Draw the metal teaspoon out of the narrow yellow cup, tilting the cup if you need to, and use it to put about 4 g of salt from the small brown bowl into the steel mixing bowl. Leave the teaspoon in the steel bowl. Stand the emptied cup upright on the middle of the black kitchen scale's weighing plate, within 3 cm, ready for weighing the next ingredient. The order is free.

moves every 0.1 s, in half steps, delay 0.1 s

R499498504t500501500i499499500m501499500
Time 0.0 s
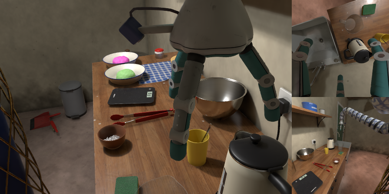C527 R518545326500600500556500583142t500418647i571541647m429541647e454480342

Ri496498501m504498501
Rt500519506i485491505m515491505
Rt500519506i485491505m515491505
Rt500517505i485491504m515491504
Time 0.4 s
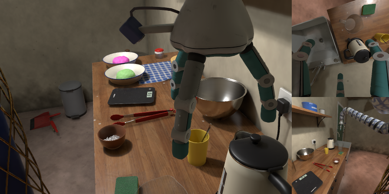C527 R518545326500600500556500583121t500432651i560534650m440534650e455480342

Rt500508501i484491502m516491502
Rt500505500i484491502m516491502
Rt500504500i484491501m516491501
Rt500506499i485491499m515491499
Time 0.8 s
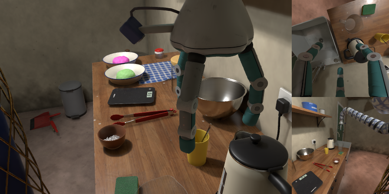C527 R518545326500600500556500583091t500441653i544525653m456525653e455480342

Rt500506499i485491498m515491498
Rt500508499i485492498m515492498
Rt500509498i487493498m513493498
Rt500510498i489494498m511494498
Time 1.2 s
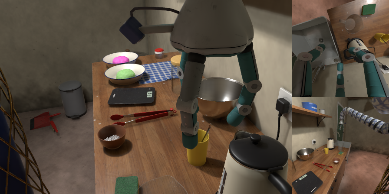C527 R518545326500600500556500583059t500449652i527515651m473515651e455480342

Rt500509497i489494497m511494497
Rt500509497i489494498m511494498
Rt500507497i490494497m510494497
R497498505i492495498m508495498
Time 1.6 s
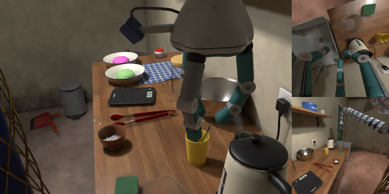C527 R518545326500600500556500583028t500462648i512507648m488507648e455480342

R495498507
hold
R495498505
hold
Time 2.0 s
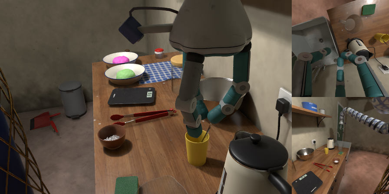C527 R518545326500600500556500583019t500464647i508504647m492504647e454481342

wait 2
R499498506
R502498510
R507502517500502498500
R515504526500504498500e511512516
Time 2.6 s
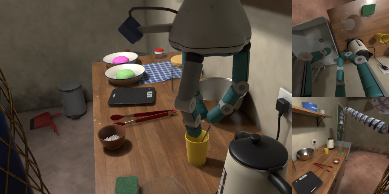C527 R518545327500600500556500583019t500464647i508504647m492504647e454481342

R523510536499508496500e514520522
R532512549499510494500e520524531
R538516560499512494500e524528540
R544520573501514494500e530536549
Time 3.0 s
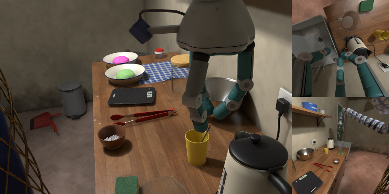C527 R522546331502600500559499581019t500464647i508504647m492504647e456484345

R546526583502516491500e534542553
R550530592502518491500e532548559
R552530600502520489500e528550564
R551528608502522489500e530550574
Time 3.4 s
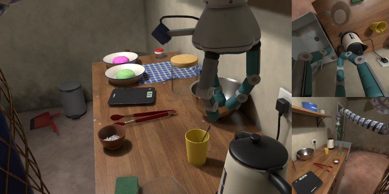C527 R531551347507600501567495574019t500464647i508504647m492504647e462493357

R548536615504524489500e531558578
R545538620504524489500e528562582
R542536622504524489500e522562583
R535538622506524489500e520564584
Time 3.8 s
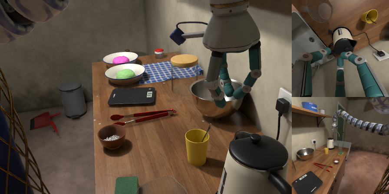C527 R538556364512599502575490565019t500464647i508504647m492504647e466500368

R529540623506526491500
R527536619508526490500
R518536619508526490500
R513538613508524490500
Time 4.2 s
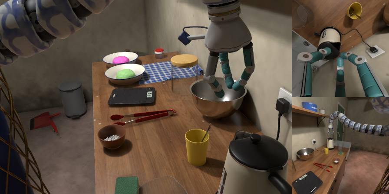C527 R545564388519598503584482550019t500464647i508504647m492504647e468514386

R510534606506524491500
R506530599507522493500e500556577
R501532589507520495500e497554572
R499526580507516495500
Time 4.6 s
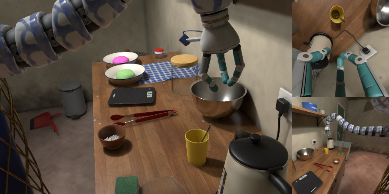C527 R546569404523597505589477539019t500464647i508504647m492504647e467521396

R497520568505514495500
R494518556504512497500
R494516546504510497500
R496510533504508497500
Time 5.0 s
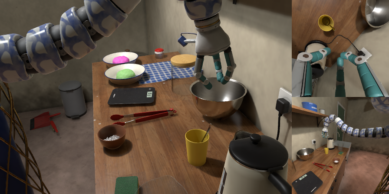C527 R546574416526596506592473529019t500464647i508504647m492504647e466528405

R497504519
hold
hold
hold
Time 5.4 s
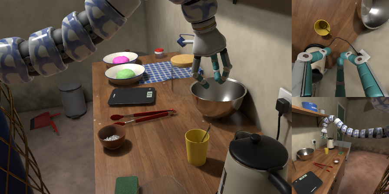C527 R546575421527596506593472525019t500464647i508504647m492504647e465531408

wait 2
R498498498
hold
R498498498
hold
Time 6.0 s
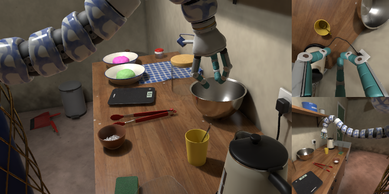C527 R546575420527596506592472526019t500464647i508504647m492504647e465531408

hold
R498504500
R498514500
R498532500
R498550500
R496566501
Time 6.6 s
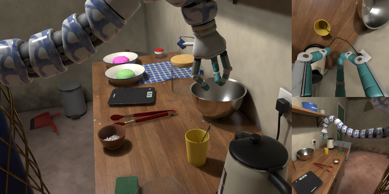C527 R546579420527596506592472526019t500464647i508504647m492504647e465534408

R496578501
R496584501
R496584501
R498576502
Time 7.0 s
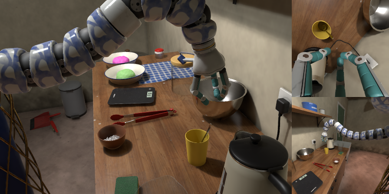C527 R546593420527596506593472526019t500464647i508504647m492504647e463545408

R498564502
R498550502
R496534501
R496518501
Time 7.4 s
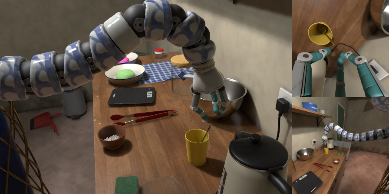C527 R546603420527596506593472526019t500464647i508504647m492504647e462550409

hold
hold
hold
R498504502t500505500i496498500m504498500
R497512505
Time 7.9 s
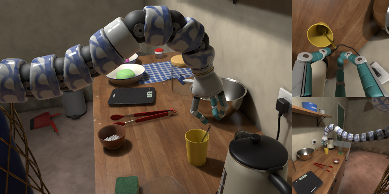C527 R545605420527596506592472526019t500464647i508504647m492504647e462552409

R496522509t500505500
R496526509t500505500
R493528507502500500500t500505500
R493528503t500505500
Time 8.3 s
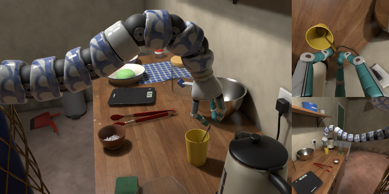C527 R545609422527596506593472526013t500471647i507503648m493503648e461555409

R490528502t500505500
R490526500t500505500
R490524500t500505500
R487520498t500505500
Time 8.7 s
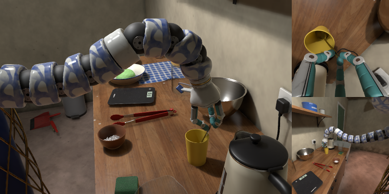C527 R544614422527596507593472525009t500477647i507503648m493503648e460558409

R479512496t500505500
R468502494t500505500
R458496492t500505500
R451490489t500501500i496499498m504499498
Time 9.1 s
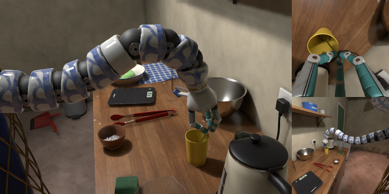C527 R540616421527596507592472525005t500483647i507503648m493503648e456565409

R445492488t500504497i490495494m510495494
R445498488t500508495i484492490m516492490
R449500489t500513494i479489486m521489486
R455500490t500511495i480491487m520491487
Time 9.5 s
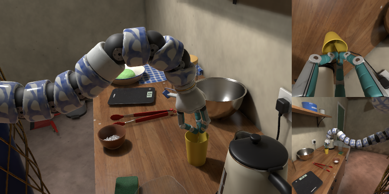C527 R531615418528596508592471525000t500486645i506500647m494501647e449571410

R468502494
R481498495
hold
R496494501
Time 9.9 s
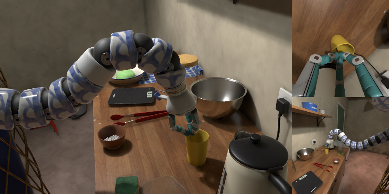C527 R526615417528596507592471525000t500487645i505500647m495500647e446573410

hold
hold
hold
hold
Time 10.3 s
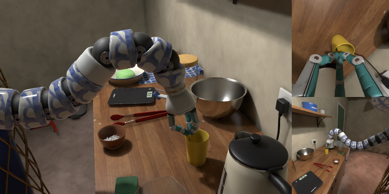C527 R526615417527596507592472525000t500487645i505500647m495500647e447573410

R498494500
R498482500e501486496
R498466500e501470496
R500448502e503454495
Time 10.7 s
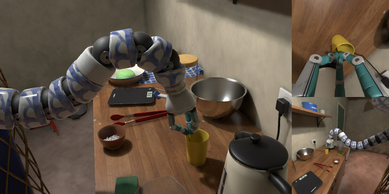C527 R526613417527596507592472525000t500487645i505500647m495500647e447571410

R500450502e503454493
R498456502e503458493
R498462500e499462494
R498464500e499464492
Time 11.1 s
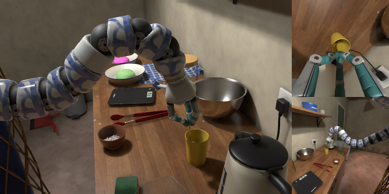C527 R526606417528596507592472525000t500487645i505500647m495500647e447565410

R498462502e500462492
R498462502e500462492
R498462502e500462492
R500464502e500464492
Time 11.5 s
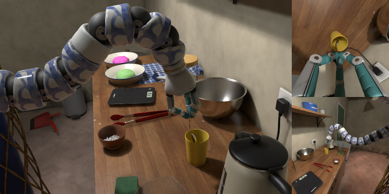C527 R526598417528596507592472525000t500487645i505500647m495500647e447556411

R500472502e500470490
Re499480492
Re497490494
hold
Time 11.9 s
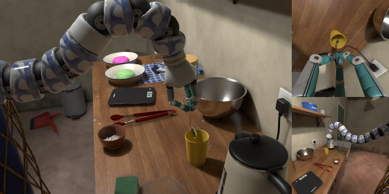C527 R526594417527596507592472525000t500487645i505500647m495500647e447552410

hold
hold
R498490502
R496480503
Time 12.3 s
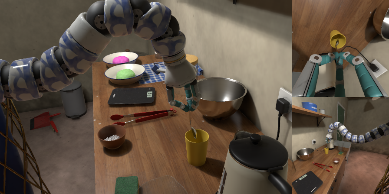C527 R526594417527596507592472525000t500487645i505500647m495500647e447552410

R491468506498496498500
R485462507496490499500e485460541
R472460513491480498500
R453464523483466495500
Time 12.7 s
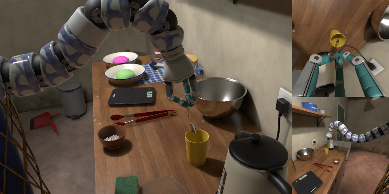C527 R525589417528596507591471529000t500487645i505500647m495500647e446549413

R435474533478452494500
R416488540470438493500e417492611
R401500545466428494500
R397506546464426495500
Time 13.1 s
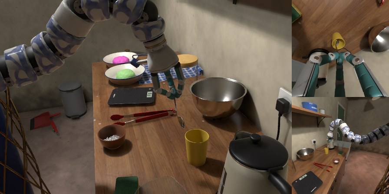C527 R514585422531595503577473558000t500487645i505500647m495500647e435545428

R397510546465428497500
R403510545463430499500
R406506542463432499500e404506597
R407508544463432499500
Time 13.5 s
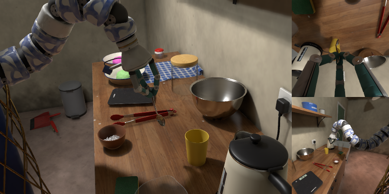C527 R494586430535594497539489591000t500487645i505500647m495500647e415550451

R403510545464432501500
R403512547462432501500
R403512545460432502500e402538563
R403516547458430504500e397542558
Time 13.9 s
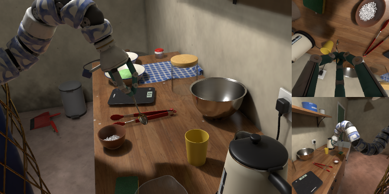C527 R478588437538592492499509600000t500487645i505500647m495500647e397554464

R401518545458430504500e395546548
R399522550458428506500e393554539
R399524550456428506500e389560529
R398530550455428509500e388562521
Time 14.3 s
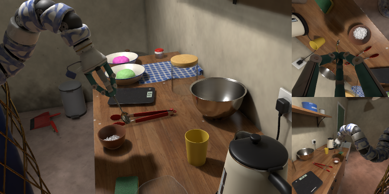C527 R463591443540591487464529588000t500487645i505500647m495500647e383560469

R401534547455430509500e378548523
R409532544461436507500e384534520
R420530538465444509500e401538506
R438524528471458506500e433548488
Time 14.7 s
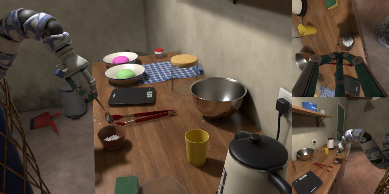C527 R444598452544588481429547553000t500487645i505500647m495500647e358570473

R457516520478470504500e462544481
R476510513488482502500e483530485
Re494514491
hold
